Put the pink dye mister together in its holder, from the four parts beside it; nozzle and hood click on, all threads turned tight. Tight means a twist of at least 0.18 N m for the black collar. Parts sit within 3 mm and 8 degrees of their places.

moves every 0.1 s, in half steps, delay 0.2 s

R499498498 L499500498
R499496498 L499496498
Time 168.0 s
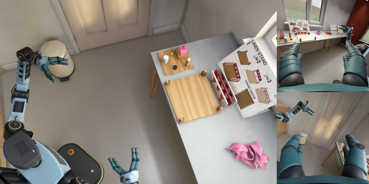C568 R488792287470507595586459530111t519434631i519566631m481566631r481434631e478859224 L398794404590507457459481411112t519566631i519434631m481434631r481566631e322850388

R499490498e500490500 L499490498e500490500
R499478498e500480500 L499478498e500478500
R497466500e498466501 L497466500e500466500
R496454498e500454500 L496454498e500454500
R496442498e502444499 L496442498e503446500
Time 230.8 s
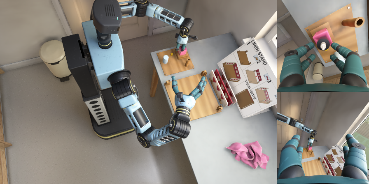C568 R561733359527506596588459478111t519434631i519566631m481566631r481434631e518800312 L579841472499600500483500402041t518528631i519471631m481472631r481528631e511785506

hold
hold
hold
hold
hold
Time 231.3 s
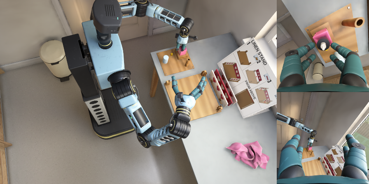C568 R561733359527506596588459478111t519434631i519566631m481566631r481434631e518800312 L579841472499600500483500402039t518527631i519472631m481472631r481527631e511785506

hold
L503496500
L507494499499500498500
hold
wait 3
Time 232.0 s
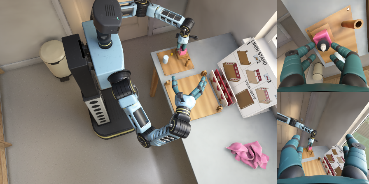C568 R561733359527506596588459478111t519434631i519566631m481566631r481434631e518800312 L580840472500600499483499402039t518527631i519472631m481472631r481527631e511785506

Lt500495500i500505500m500505500r500495500
hold
Lt500494500i500505500m500505500r500495500
Lt500494500i500505500m500505500r500495500
Lt500494500i500505500m500505500r500495500
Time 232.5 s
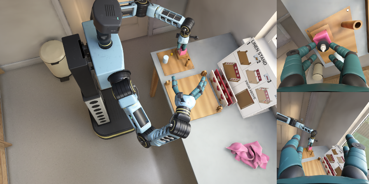C568 R561733359527506596588459478111t519434631i519566631m481566631r481434631e518800312 L581840472500600499483499402031t518523631i519476631m481476631r481524631e511785506

Lt500500499i500499500m500505500r500495500
Lm500505500r500495500
Li500500499m500505500r500495500
Li500501500m500505500r500495500
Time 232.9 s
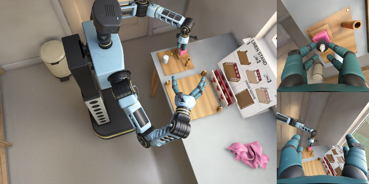C568 R561733359527506596588459478111t519434631i519566631m481566631r481434631e518800312 L581840472500600499483499402028t518521631i519477631m481482631r481518631e511785506

Lt500501500m500505500r500495500
Lm500505500r500495500
Lm500505500r500495500
Lm500505500r500495500
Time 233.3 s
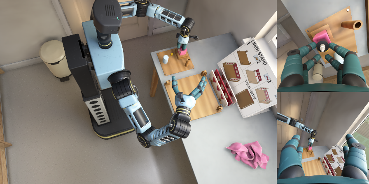C568 R561733359527506596588459478111t519434631i519566631m481566631r481434631e518800312 L581840472500600499483499402029t518522631i519477631m481486631r481513631e511785506

Lt500501500m500505500r500495500
Lm500505500r500495500
Lt500495499i500510497m500508496r500492496
Lt500482494i500527489m500523486r500477486
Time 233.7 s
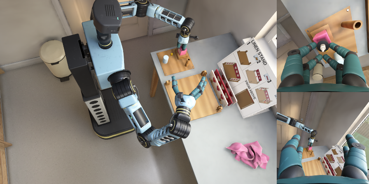C568 R561733359527506596588459478111t519434631i519566631m481566631r481434631e518800312 L581840472500600499483499402030t518523631i519477631m481493631r481507631e511785506

Lt500500501i500502499m500502499r500498499
Lt500490497i500517494m500518491r500482491
Lt500479490i500532483m500531478r500469478
L498498501502502499500t500471485i500541474m500539467r500461467
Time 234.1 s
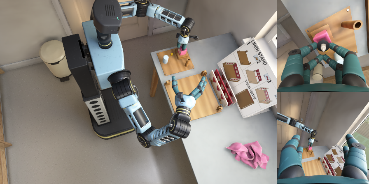C568 R561733359527506596588459478111t519434631i519566631m481566631r481434631e518800312 L581840472500600499483499402026t518522631i519480631m481494631r481506631e511785506

L498498501502506499500t500473486m500538468r500462468
L497498503500510500500t500479491i500535481m500533476r500467476
L497498503500514500500t500485495i500527488m500526484r500474484
L498498504500516500500t500490497i500520492m500520489r500480489
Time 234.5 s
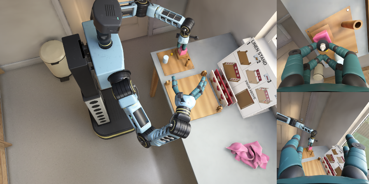C568 R561733359527506596588459478111t519434631i519566631m481566631r481434631e518800312 L581840472500600500481500402022t518519629i519481630m481495630r481505630e512785506

L498498504499516498500
L498500504499514498500t500486495i500525489m500525485r500476485
L497500503500510500500t500482493i500529486m500528481r500472481
Lt500479492i500533483m500532478r500469478
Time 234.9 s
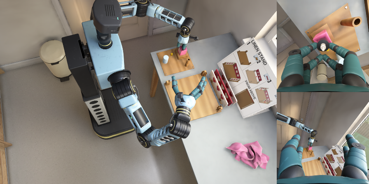C568 R561733359527506596588459478111t519434631i519566631m481566631r481434631e518800312 L581840472500600500473500404023t519520630i519481630m481495631r481505631e512785506

L497498500500504500500t500477490i500536480m500535474r500465474
Lt500474488i500539476m500537470r500463470
Lt500473487i500541474m500538468r500461468
hold
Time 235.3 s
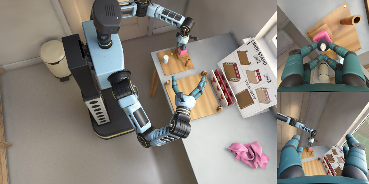C568 R561733359527506596588459478111t519434631i519566631m481566631r481434631e518800312 L581840472500600500470500405023t519520630i519481630m481495630r481505631e511785506

L498498501500506500500t499474487
L500498503500512500500
L498498504500520500500
L498500504499524498500
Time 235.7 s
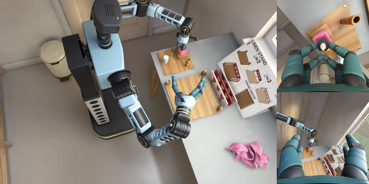C568 R561733359527506596588459478111t519434631i519566631m481566631r481434631e518800312 L581840472500600500468500405022t519519630i519481630m481495630r481505630e512784506

L498500504499520498500
L498498504500514500500
L498498501
hold
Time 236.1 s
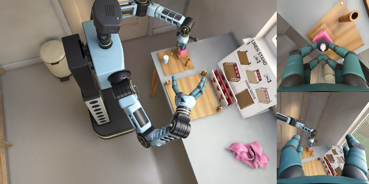C568 R561733359527506596588459478111t519434631i519566631m481566631r481434631e518800312 L581840473500600500458500409022t519519630i519481630m481495630r481505630e511784506

hold
L497498503500500500500
hold
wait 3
Lt500485494i500525489m500524485r500476485
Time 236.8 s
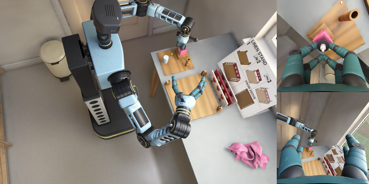C568 R561733359527506596588459478111t519434631i519566631m481566631r481434631e518800312 L581840473500600500457500410024t519520630i519481631m481495631r481505631e512784506

Lt500499499i500502499m500502499r500498499
Lt500502500i500498500m500498500r500502500
L497500500t500503500i500496500m500496500r500504500
Lt500509501i500491500m500487500r500513500
Lt500513501i500488500m500480500r500520500
Lt500508501i500493500m500482500r500518500
Lt499500500i500499500m500488500r500512500
Lt499496500
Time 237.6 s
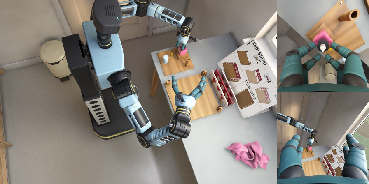C568 R561733359527506596588459478111t519434631i519566631m481566631r481434631e518800312 L581840473500600500457500410040t519529631i519473631m481484631r481516631e512784506

hold
hold
hold
L496488501500492500500
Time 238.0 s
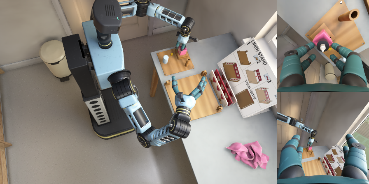C568 R561733359527506596588459478111t519434631i519566631m481566631r481434631e518800312 L581840473500600500457500410041t518529631i519471631m481472631r481528631e512784506

L492480499500482500500
L482478497500470500500
L472484492498460501500
L466492490498454501500
L461496488498452501500
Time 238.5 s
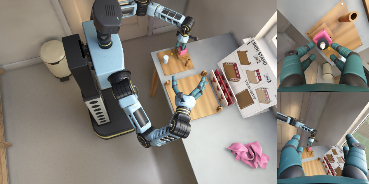C568 R561733359527506596588459478111t519434631i519566631m481566631r481434631e518800312 L580838472500600500464500407041t518529631i519471631m481472631r481528631e511784507

L459498487500452503500
L460498489500452503500
L459500487500452503500
L459502487498450501500
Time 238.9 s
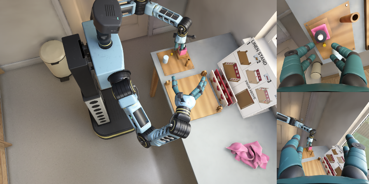C568 R561733359527506596588459478111t519434631i519566631m481566631r481434631e518800312 L575837470500600500490500401041t518529631i519471631m481472631r481528631e509785510

L461504488498450501500
L466510490498452501500
L472522492500452503500
L479532494500452503500
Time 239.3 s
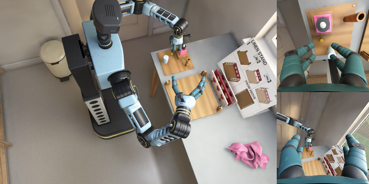C568 R561733359527506596588459478111t519434631i519566631m481566631r481434631e518800312 L569837468499600499517499401041t518529631i519471631m481472631r481528631e506787513

L486544496500452503500
L492552499498452501500
L494550499498458501500
L496542501500466500500
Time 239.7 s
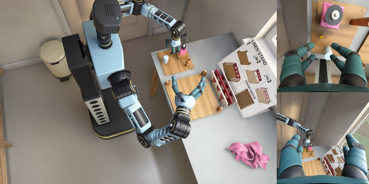C568 R561733359527506596588459478111t519434631i519566631m481566631r481434631e518800312 L565842467498600499543500410041t518529631i519471631m481472631r481528631e505791513

L497530503500476500500
L498518501500484500500
L498510501
hold
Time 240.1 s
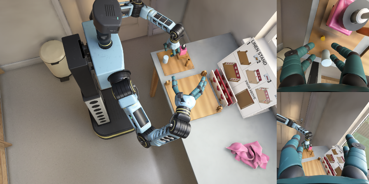C568 R561733359527507596588459478111t519434631i519566631m481566631r481434631e518800312 L565849467498600498561500421041t518529631i519471631m481472631r481528631e503794512

hold
hold
hold
L497512500t500496500i500504500m500505500r500495500
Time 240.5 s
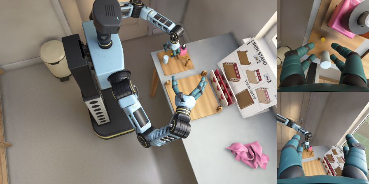C568 R561733359527506596588459478111t519434631i519566631m481566631r481434631e518800312 L565851467498600498564500423041t518529631i519471631m481472631r481528631e503795512

L497524500
L497540500t500496500i500505500m500505500r500495500
L497548503t500496500i500504500m500505500r500495500
L497546503t500496500i500504500r500497500
L497538503i500505499m500506498r500494498
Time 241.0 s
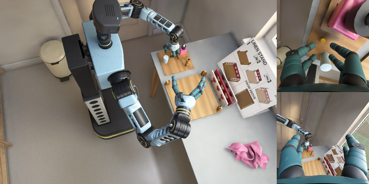C568 R561733359527506596588459478111t519434631i519566631m481566631r481434631e518800312 L565854466497600498564500423034t518525631i519475631m481476631r481524631e503796511

L497526500t500491498i500515496m500516495r500484495
L497516500t500498499i500504499m500504499r500495499
Lt500501500i500498501m500496501r500504501
Lt500504501
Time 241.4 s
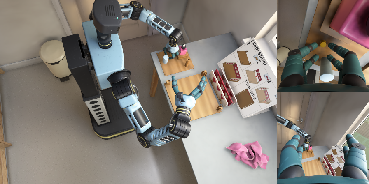C568 R561733359527507596588459478111t519434631i519566631m481566631r481434631e518800312 L565861467497600498564500423022t518520630i519482630m481483630r481517630e502798510

Lm500494502
L498500501r500503501
hold
hold
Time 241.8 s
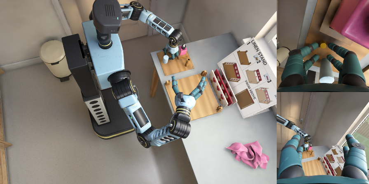C568 R561733359527506596588459478111t519434631i519566631m481566631r481434631e518800312 L565862466498600498564500423024t518521631i519480631m481480631r481520630e502798510

Lt500496500i500504500m500505500r500496500
Lr500495500
Li500504500m500505500r500495500
Lt500496500i500504500m500505500r500495500
Li500504500m500505500r500495500
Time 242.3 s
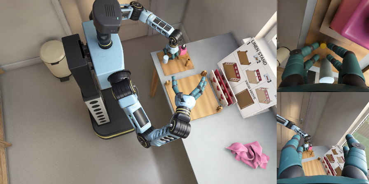C568 R561733359527506596588459478111t519434631i519566631m481566631r481434631e518800312 L565862467498600498564500423018t518517631i519483631m481483631r481517631e502798510

Lt500496500i500504500m500505500r500495500
Lt500501500i500499500m500505500r500495500
Li500499500m500505500r500495500
Lm500505500r500495500
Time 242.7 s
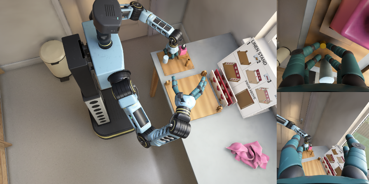C568 R561733359527506596588459478111t519434631i519566631m481566631r481434631e518800312 L565862467498600498564500423013t518515631i519485631m481488631r481512631e502798510

Lm500505500r500495500
Lt500496499i500507498m500507497r500493497
Lt500484493i500524488m500523486r500478486
Lt500499501i500502500m500502500r500497500
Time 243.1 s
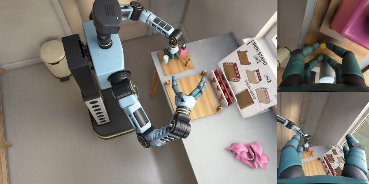C568 R561733359527506596588459478111t519434631i519566631m481566631r481434631e518800312 L565862467498600498564500423015t518516631i519485631m481493632r481507631e502798510

Lt500491497i500515494m500517492r500484492
Lt500481491i500529483m500531479r500470480
Lt501473483i500539471m500540466r500461467
L497486503i500538472
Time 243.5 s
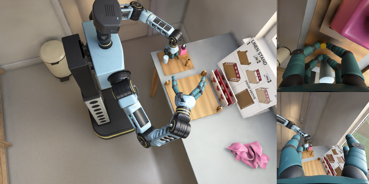C568 R561733359527506596588459478111t519434631i519566631m481566631r481434631e518800312 L565862467498600498564500423011t518514631i519487631m481494631r481506631e502798510

L497466503t500474485i500539471r500461467
L498436501
L498408501t499475486
L498388501e512466511
